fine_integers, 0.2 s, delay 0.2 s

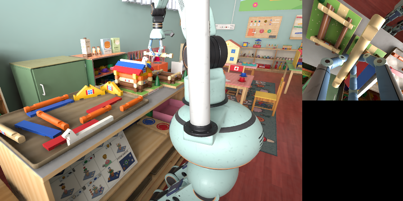R 366 -355 1042, -1 -2 -100, 2 100 -2, 25, tips 0 -20 149, 18 11 146, -17 12 145. Base. Camera -201 616 1197, 49 -78 -40, -84 -54 1
36583,-35468,104218,-338,-31348,388,2484,0,-1978,14870,1766,1145,14577,-1663,1187,14522,0,0,0

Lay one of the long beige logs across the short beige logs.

36589,-45192,100861,-412,-31340,714,998,0,782,13371,1108,-640,13899,-1059,-589,13862,17,0,-4
